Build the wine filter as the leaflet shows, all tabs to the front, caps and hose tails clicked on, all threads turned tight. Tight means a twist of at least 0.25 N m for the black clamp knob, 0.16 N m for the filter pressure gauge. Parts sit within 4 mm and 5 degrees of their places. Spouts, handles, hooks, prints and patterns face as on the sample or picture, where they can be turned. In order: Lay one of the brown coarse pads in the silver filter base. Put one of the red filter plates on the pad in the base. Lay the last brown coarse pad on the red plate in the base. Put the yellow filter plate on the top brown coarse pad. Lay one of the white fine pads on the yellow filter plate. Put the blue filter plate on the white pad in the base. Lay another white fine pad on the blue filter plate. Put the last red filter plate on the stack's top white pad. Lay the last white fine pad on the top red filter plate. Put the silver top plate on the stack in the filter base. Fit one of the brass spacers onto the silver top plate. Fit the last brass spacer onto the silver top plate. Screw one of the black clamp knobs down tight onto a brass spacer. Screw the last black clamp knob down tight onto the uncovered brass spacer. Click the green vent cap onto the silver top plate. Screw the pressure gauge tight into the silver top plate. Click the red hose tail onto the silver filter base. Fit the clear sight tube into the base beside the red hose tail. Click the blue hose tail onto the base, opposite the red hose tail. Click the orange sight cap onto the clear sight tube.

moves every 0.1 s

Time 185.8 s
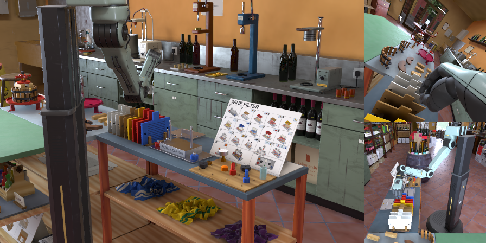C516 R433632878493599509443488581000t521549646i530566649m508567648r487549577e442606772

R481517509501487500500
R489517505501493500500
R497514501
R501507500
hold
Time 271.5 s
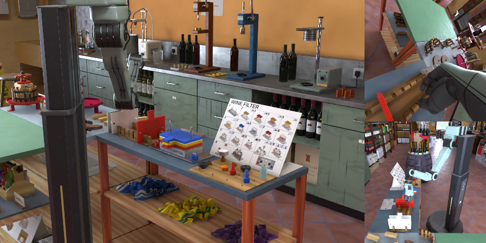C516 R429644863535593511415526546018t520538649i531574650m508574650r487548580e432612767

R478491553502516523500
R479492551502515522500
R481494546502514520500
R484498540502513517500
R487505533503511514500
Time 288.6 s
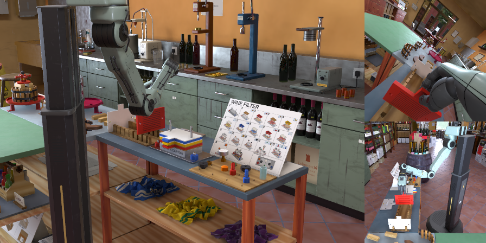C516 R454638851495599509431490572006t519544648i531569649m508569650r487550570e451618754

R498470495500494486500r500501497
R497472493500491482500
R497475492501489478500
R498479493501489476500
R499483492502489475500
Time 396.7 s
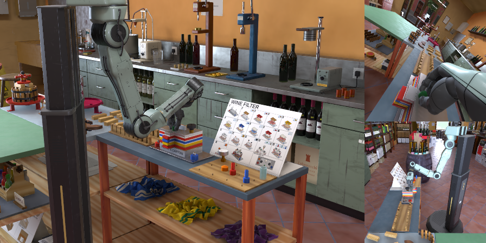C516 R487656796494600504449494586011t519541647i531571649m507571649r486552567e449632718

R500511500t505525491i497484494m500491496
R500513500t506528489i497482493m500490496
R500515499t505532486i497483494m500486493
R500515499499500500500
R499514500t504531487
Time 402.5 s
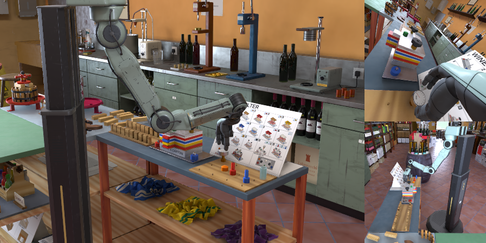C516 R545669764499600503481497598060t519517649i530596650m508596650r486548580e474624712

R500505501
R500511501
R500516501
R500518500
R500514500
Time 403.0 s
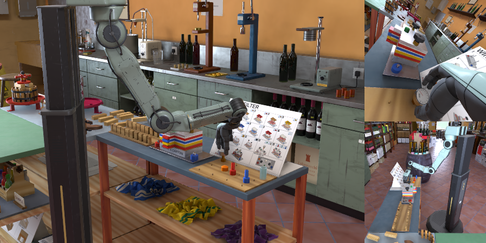C516 R545675764499600503481497598060t519517649i530596650m508596650r486548580e473625712

R500509500
R500504500
hold
hold
Rt500502500i500498500m500498500
Rt500505500i500495500m500495500
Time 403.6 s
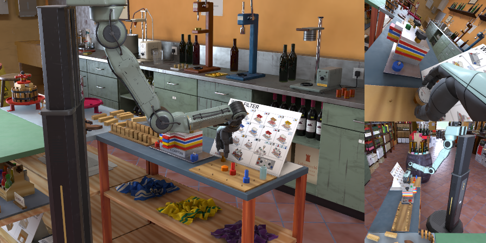C516 R545678764499600503481497598060t519517649i530596650m508595650r486548580e473625712

Rt500505500m500495500
Rt500505500i500495500m500495500
Rt500504500i500495500m500495500
Rt500504500i500495500m500495500
Rt500504500i500496500m500495500
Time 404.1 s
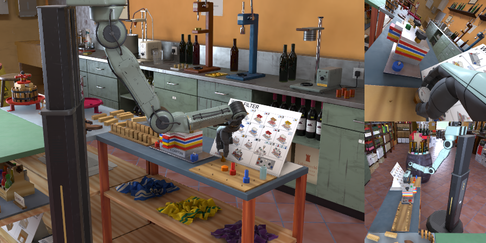C516 R545678764499600503481497598046t520523649i530588650m508588650r486548580e473625712

Rt500504500i500495500m500499500
Rt500499500
Rt500507499i500498500m500496499r500500499
Rt501515497i499495499m500492498r500500497
Rt502522495i499493498m500490497r500500496
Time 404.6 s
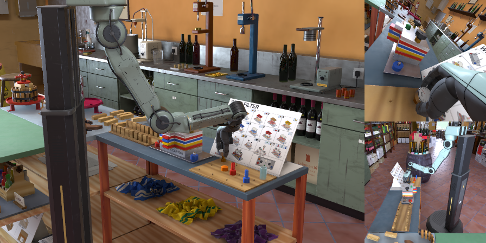C516 R545678764499600503481497598042t520524649i531585650m508585650r486548579e473625712

R500499500t501517496m500492497
R500494500t501517496i499491498m500490497r500500497
R499488501r500500497
R496478504t501518496r500500497
R493469508t501519496r500501497
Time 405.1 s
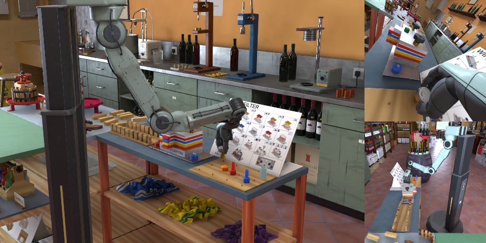C516 R545674765499600503481497598040t520526648i530585650m508585650r486548573e473625712

R488463513t501520496i499491498m500489497r500501497
R484461518r500501497
R480459522r500501497
R477458525
R474460528
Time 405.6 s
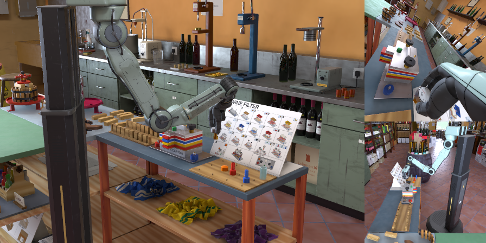C516 R535651775500600503481497598040t520526649i531585650m508585650r486550568e471625717

R472463531r500502499
R470468533
R467473535
R465481536
R464490536
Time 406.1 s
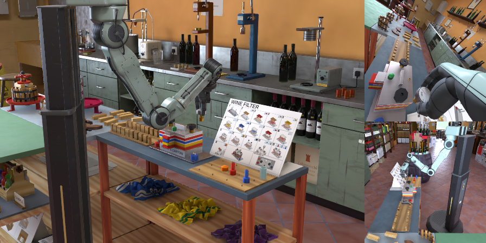C516 R518634794500600502481498598040t520526649i531585650m508585650r486552567e468625726

R466501533
R470510529
R475516523
R481519517
R490517509
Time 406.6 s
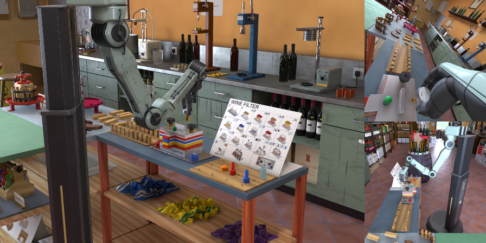C516 R503640809500600502481498598040t520526649i531585650m508585650r486552567e459627729

R497514502
R500508500
hold
hold
hold
hold
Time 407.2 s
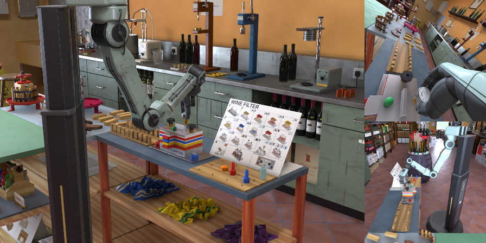C516 R502644810499600503481497598040t520526649i531585650m508585650r486552567e458628728

R499501499501499499500
R499504499
R500505499
R500504499
R500503500
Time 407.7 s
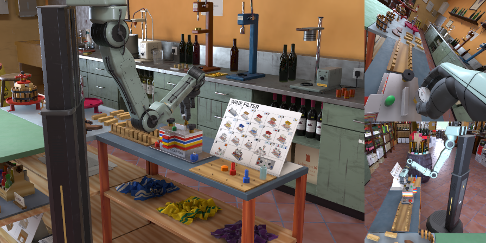C516 R502646810500600504480496598040t520526649i531585650m508585650r486552567e456628727

R500503500
hold
hold
hold
R500501499
R500502499
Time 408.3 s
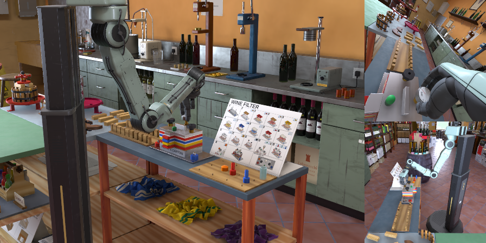C516 R502647810500600504480496598040t520526649i531585650m508585650r486552567e456629727

R500502499
R500502499499500499500
R500501499499501499500
R499500499499502500500
R499500498500503500500
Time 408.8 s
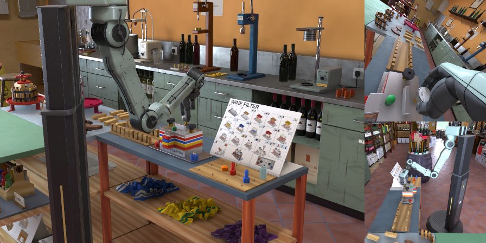C516 R502648810501600503482497598040t519526649i531585650m508585650r486552567e456629726

R499500498500506500500
R499500499500515500500
R499500499499525500500
R499500499499532500500
R499500499500536500500
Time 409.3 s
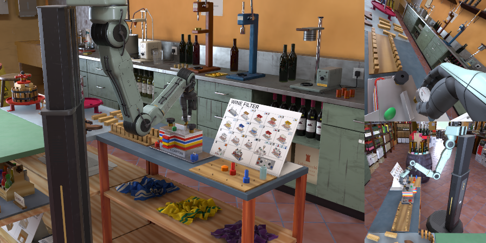C516 R502648810502600502523498597040t519526649i531585650m508585650r486552567e449632723

R498500499500536500500
R498500499500533500500
R499500499500525499500
R499500499500513499500
hold
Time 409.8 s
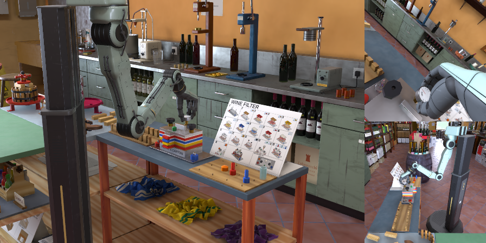C516 R502648810503600502562496578040t519526649i531585650m508585650r486552567e442633721

hold
Rt502515497i499492499m499490497
R499499500500500501500t501506499i500497499m500496499
R499498501t500499500i500501500m501500500
R499498502m501501500
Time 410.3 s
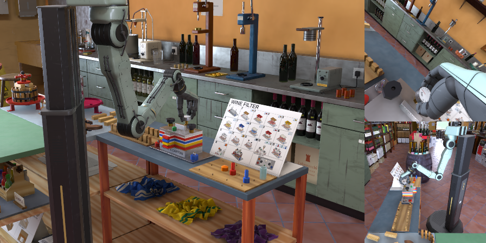C516 R502648810502600502562497578043t519524649i531586650m509586651r486552567e442633721

R498498506501499500500i500501500m500501500
R497499510t501500500i500501500m500501500
R498500515500499500500t501500500i500503500m500503500
R500500520500498500500t501497500i500506500m500507500r500499503
R505499524500498500500t501499499r500499506
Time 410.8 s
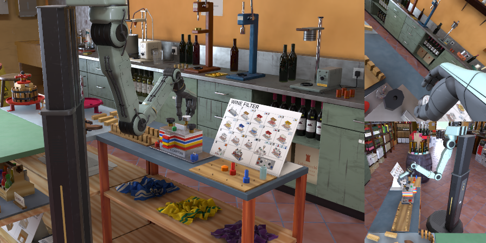C516 R501647817502600502560497580057t521515649i531591650m509592651r486551569e444632725

R510500524500498500500r500499506
R516500518501498500500t498506499m500501499r500499506
R520499510501497500500t495507499i500501500r500498505
R522499501t493506499r500498505
R523500493500497499500t490503500
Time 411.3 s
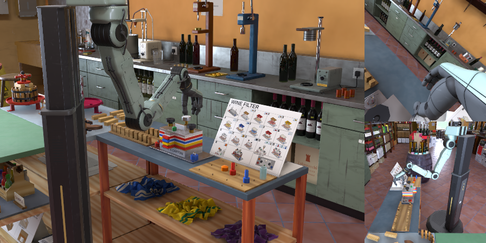C516 R509647824502600503557497582049t526526647i531593650m509594650r487549578e450629732

R518500485500496500500t489498500
R512501479500497500500t490493501r500500501
R503502477500497500500t494490501
R494501478500497500500t497488501
R487501483500498500500t501489501
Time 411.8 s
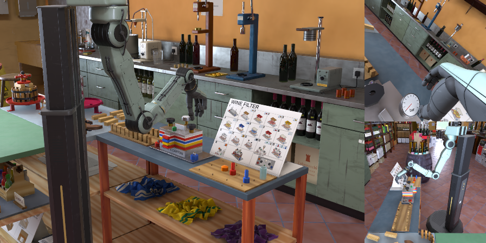C516 R512647814502600503553497585055t513519648i531593650m509594650r487549580e450630727

R482500489500498500500t503492501
R479501496500497500500t505496501
R478501503500497500500t507499501
R481500510500498500500t507502500
R486500516500498500500t506505500
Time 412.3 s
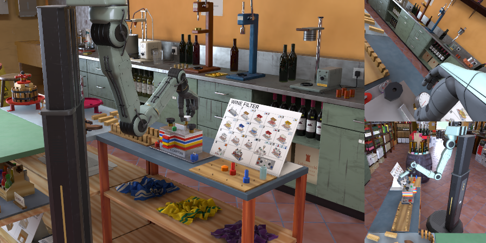C516 R501647815502600503548496587063t519511649i531593650m509594650r487549580e445632723

R494500520500498500500t504507500
R501500522500498500500t502508500
R510500519500498500500t500509499
R516500515500498500500t498509499
R520499508500498500500t495507499
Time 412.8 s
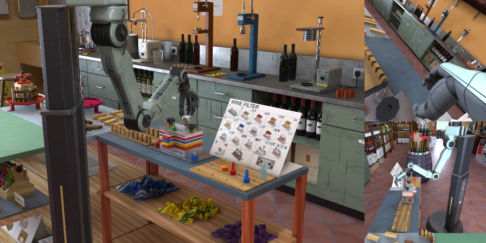C516 R504647825502600503545497589054t526521648i531593650m509594650r487549580e449629730

R523499500500497500500t493504500
R522500492501497500500t491501500
R518501485500497500500t491496500
R510501479500497500500t492492500
R502501477500497500500t495489501
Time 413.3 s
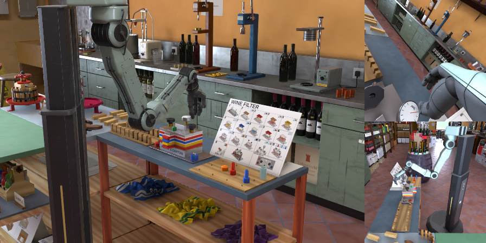C516 R512647819501600503541497591047t515528647i531593650m509594650r487549580e453628730

R493502478500498500500t499487501
R487501481500498500500t502488501
R481501488500497500500t505491501
R478501496t507495501
R478500505499498500500t507499501
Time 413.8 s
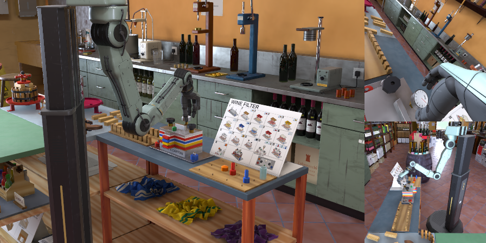C516 R504648813501600503536496593063t516511649i531593650m509594650r487549580e448632724

R481500511499497500500t507503500
R487500517t505506500
R494500520500498501500t503508500
R503500520t500508500
R510500518501498500500t498508500
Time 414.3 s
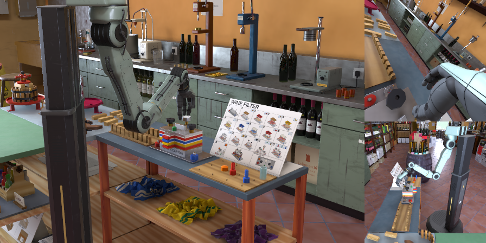C516 R500648823501600503533497594059t525516649i531593650m509594650r487549580e448630728

R516500513501497500500t496508500
R521500507500497500500t494506499
R523501498500497499500t492503499
R521501491501497499500t491498499
R515501483500497500500t492494500
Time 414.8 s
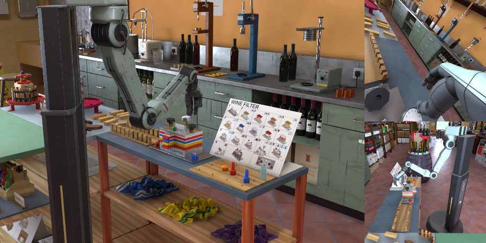C516 R509647824501600503528497596045t519529647i531593650m509594650r487549580e454627732

R509501478500497500500t494490501
R501501477500498500500t498487501
R492502478500498500500t501487501
R485501483500497500500t504489501
R480501489t506493501
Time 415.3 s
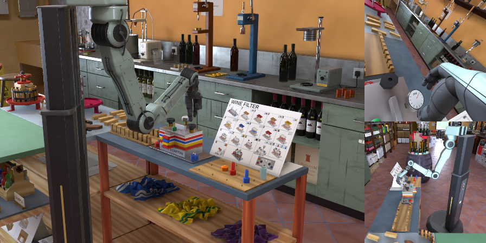C516 R507648814501600504523496597060t513514648i531593650m509594650r487549580e452630726

R478501497500498501500t508497501
R478501504499497501500t508502501
R482500512500497500500t506505501
R487500517500498500500t504508500
R495500520500498500500t502509500
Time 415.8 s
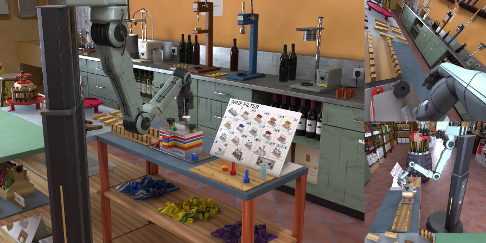C516 R497648819501600503519497598061t523513649i531593650m509594650r487549580e448631726

R503500520500498500500t500509500
R511500517500498500500t497508500
R517500513500497500500t495505499
R521500505t493503499
R522500497501498500500t491499499
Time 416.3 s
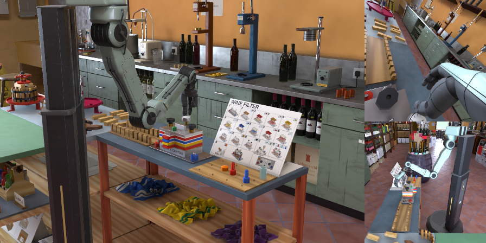C516 R504648826500600503515497599047t525527648i531593650m509594650r487549580e454627733

R520501488501497500500t491495500
R516502482500497500500t492491500
R508502478500497500500t496488501
R499501476500497500500t499487501
R490501478500498500500t502489501
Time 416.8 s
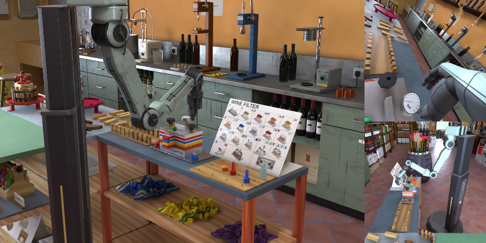C516 R509648818500600503510497599053t513521648i531593650m509594650r487549580e456628730

R484501483500498500500t505492501
R483501490500498500500t506496501
R486500495t507500501
R492500498499499501500t506503501
Rt505505500
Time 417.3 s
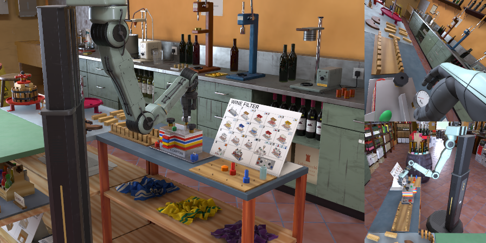C516 R502648813500600503507497600062t520512649i531593650m509594650r487549580e452630725

Rt503506500
Rt502507500
R500500500t500502500i500499500m500499500
R500501496t499500499i500496500m500496500
R500502490i500495500m500495500
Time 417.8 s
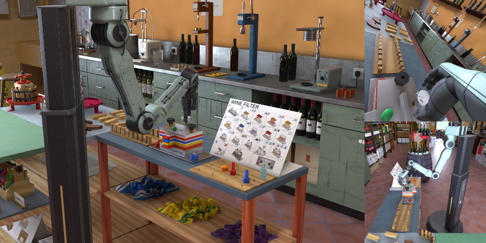C516 R502648812500600503507497600058t521514649i531591650m508591650r487549580e451630725

R500502491t499500500i500495500m500495500
R500500496500501500500i500495500m500495500
R500499499500502500500i500495500m500495500
R500500500500502500500i500495500m499500500
R500501500500503500500t500506500i500499500m500498500
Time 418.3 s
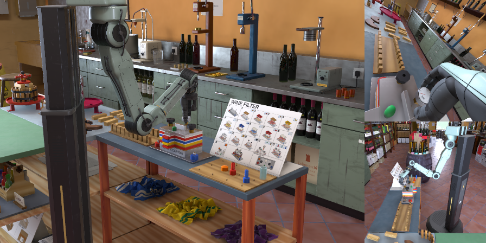C516 R502648810500600503510497599053t520514649i531585650m508587650r487549580e450631723

R500500499500505500500t500514499i499496499m500495499r500500497
R500500499500511500500t501522497i499492498m500491497r500500496
R500500499500519499500t501522496i498490497m499490496
R500500499500527499500t502521495i498487497m499487496r500500497
R500500499500533500500i498486497m499486496r500500497
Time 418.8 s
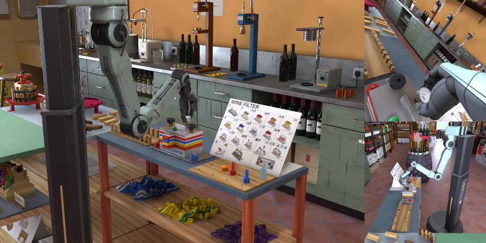C516 R502649810501600503543497590039t518526648i531583649m508585649r487549575e445633721

R500500499500532500500t503520496r500500497
R501500499500528499500r500501497
R501500498500519499500t506520496r500501497
hold
Rt508521496r500501497
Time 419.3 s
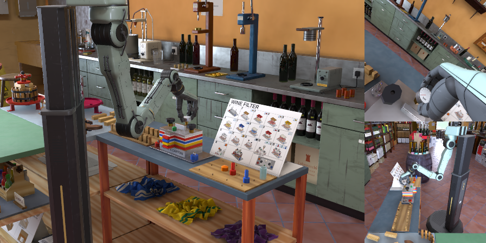C516 R502649811503600503570496571039t515525648i531582650m508585650r487550570e441633721

hold
Rt509520496m500486496r500501498
Rt504509499i499494499m500493499r499500500
R501499498t499500500i499500500m499500500r500499502
R500499498499502501500t499500500i500501500m499501500
Rt499500500
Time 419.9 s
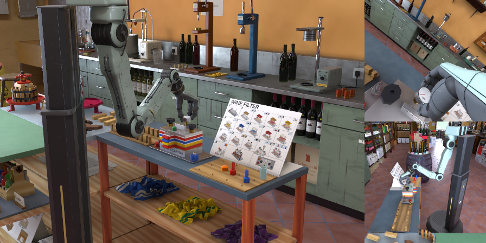C516 R502648810502600502571497571042t516524648i532584650m507586650r486550570e441633721

Rt500499500i500500499m500500499
R500500499500500500500t500498500i500500499m500501500
R500496500t500495500i499505500m500505500r500500501
R499491500t502494500i499509500m501508499r500499505
R501485497t503496500i499509500m501506499r500499506
R504481494500500499500i499504500r500499506
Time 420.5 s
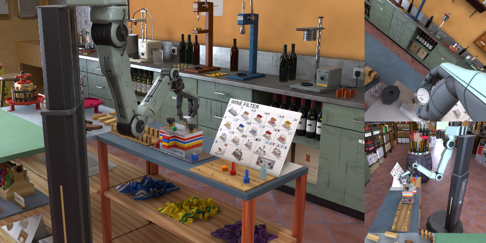C516 R502645809502600502571497570056t517518648i531593650m508594649r486549575e442633722

R511486484499499498500t502500500r500500504
R519496470498498498500r500500503
R524505460497498497500i500499500
R527509454497499496500
R527510453497499496500
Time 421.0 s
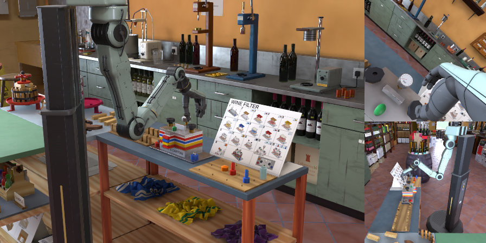C516 R512643792507600499569496572057t519518648i530594650m508594649r486548579e442634715

R527512453496499496500
R527512454496498496500
R527512453496498496500
R527513453496499496500
R527514453496499496500
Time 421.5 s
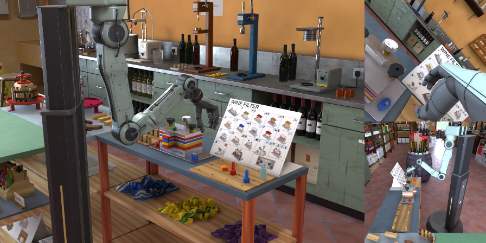C516 R526649768514599493567496574057t519518648i530594650m508594649r486548579e438636706

R526514453496499495500
R527513454497498495500
R526514454497498496500
R526514455496499496500
R524513458496499496500
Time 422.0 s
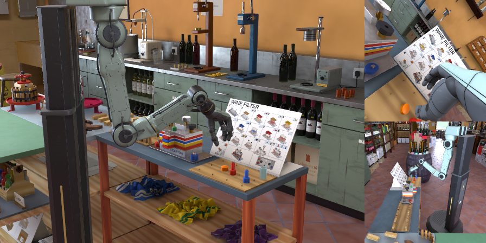C516 R542657740522597488563495577057t519518648i530594650m508594649r486548579e437636702

R522511462497499496500
R519513468497499497500
R515516475497499498500
R509517485
R503515494
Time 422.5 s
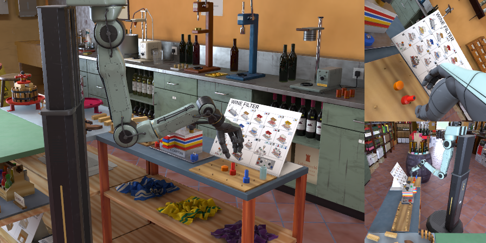C516 R551665723526595485562496579057t519518648i530594650m508594649r486548579e439636701

R500510499
hold
hold
hold
hold
R500506501t501502500i500498500m500499500
